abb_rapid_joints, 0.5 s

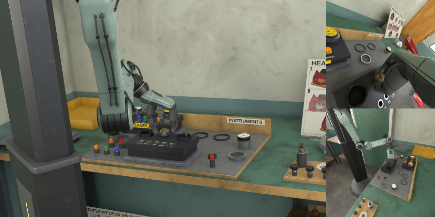R joints -59 10 95 -37 -100 78, 429 339 105, -1 -1 -100, 88 -47 0, 24, tips 20 26 149, 19 86 150, 8 52 86, -13 48 76. Torso joints 815. Base. Camera -476 -1279 747, 47 83 -29, 85 -51 -9
MoveAbsJ [-58.5,9.9,94.8,-37.5,-100.1,78.3], vmax, fine, tool0;
g_MoveTo 24.2;
Set_thumb [20.0,25.7,148.7];
Set_index [19.5,86.1,149.6];
Set_middle [8.5,52.0,85.7];
Set_ring [-13.3,48.2,76.4];
Set_torso [815.2];
Set_base [0.0,0.0,0.0];

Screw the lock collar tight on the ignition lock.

MoveAbsJ [-51.2,-0.2,106.9,-22.1,-76.8,36.7], vmax, fine, tool0;
g_MoveTo 24.6;
Set_thumb [19.7,25.5,148.7];
Set_index [19.7,85.2,149.5];
Set_middle [7.8,52.6,89.6];
Set_ring [-13.3,48.3,79.3];
